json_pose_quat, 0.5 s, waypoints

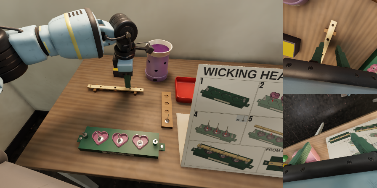R 302 -407 310, 0 0 -100, 0 100 0, 110. L 594 186 73, 1 0 -100, -96 -28 -1, 32. Base. Head 16 48. Camera 210 21 455, 64 18 -74, 27 -96 0
{"right": {"position": [0.302, -0.407, 0.310], "rotation": [0.001, 0.000, 1.000, 0.000], "gripper": 0.110}, "left": {"position": [0.594, 0.186, 0.073], "rotation": [0.002, -0.801, 0.598, -0.004], "gripper": 0.032}, "base": [0.000, 0.000, 0.000], "head": [0.277, 0.837]}

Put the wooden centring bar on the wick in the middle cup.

{"left": {"position": [0.603, 0.190, 0.050], "rotation": [0.003, -0.766, 0.643, -0.006]}}
